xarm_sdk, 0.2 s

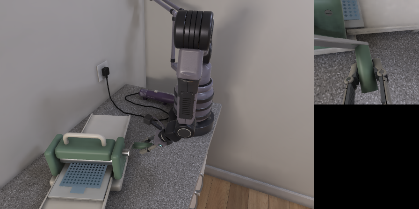R 274 145 72, 50 -50 -71, -41 -86 32, 22. Camera 446 690 617, -32 -78 -54, -93 37 0
arm.set_servo_cartesian([273.8, 145.0, 71.6, 155.4, -39.0, -9.3])
arm.set_gripper_position(204)

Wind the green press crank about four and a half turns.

arm.set_servo_cartesian([282.2, 161.8, 44.4, 155.3, -38.9, -9.2])
arm.set_gripper_position(167)
